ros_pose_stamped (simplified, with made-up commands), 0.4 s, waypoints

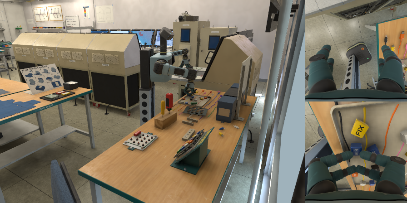R 290 111 21, -8 -19 -98, 93 -36 0, 11, tips 19 -13 108, 19 14 109, -19 6 108, -19 -6 108. L 202 471 196, 0 0 -100, 86 -50 0, 112, tips 19 66 131, 19 -66 131, -19 -66 131, -19 66 131. Base. Camera 461 -1912 703, -25 91 -35, 97 26 -1
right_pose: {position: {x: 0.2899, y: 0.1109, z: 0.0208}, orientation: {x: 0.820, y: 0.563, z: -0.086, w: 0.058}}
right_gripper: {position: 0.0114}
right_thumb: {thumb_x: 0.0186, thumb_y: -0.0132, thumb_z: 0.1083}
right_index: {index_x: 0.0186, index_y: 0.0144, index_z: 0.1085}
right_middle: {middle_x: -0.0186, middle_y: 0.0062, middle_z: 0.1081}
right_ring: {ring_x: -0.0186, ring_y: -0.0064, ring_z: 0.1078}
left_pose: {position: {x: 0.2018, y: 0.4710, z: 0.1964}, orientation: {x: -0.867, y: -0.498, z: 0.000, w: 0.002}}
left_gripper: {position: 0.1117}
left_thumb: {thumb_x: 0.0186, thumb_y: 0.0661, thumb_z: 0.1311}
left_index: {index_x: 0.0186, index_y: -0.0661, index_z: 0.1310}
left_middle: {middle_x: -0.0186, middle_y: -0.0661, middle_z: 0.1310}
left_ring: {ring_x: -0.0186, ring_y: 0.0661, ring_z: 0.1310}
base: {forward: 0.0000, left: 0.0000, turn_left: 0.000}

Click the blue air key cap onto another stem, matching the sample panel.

right_pose: {position: {x: 0.3185, y: 0.0518, z: 0.0594}, orientation: {x: 0.868, y: 0.486, z: -0.091, w: 0.050}}
right_gripper: {position: 0.0000}
right_thumb: {thumb_x: 0.0186, thumb_y: -0.0088, thumb_z: 0.1062}
right_index: {index_x: 0.0186, index_y: 0.0078, index_z: 0.1042}
right_middle: {middle_x: -0.0186, middle_y: 0.0004, middle_z: 0.1048}
right_ring: {ring_x: -0.0186, ring_y: -0.0006, ring_z: 0.1045}
left_pose: {position: {x: 0.2017, y: 0.4709, z: 0.1965}, orientation: {x: -0.867, y: -0.498, z: 0.000, w: 0.002}}
base: {forward: -0.0001, left: -0.0002, turn_left: 0.000}
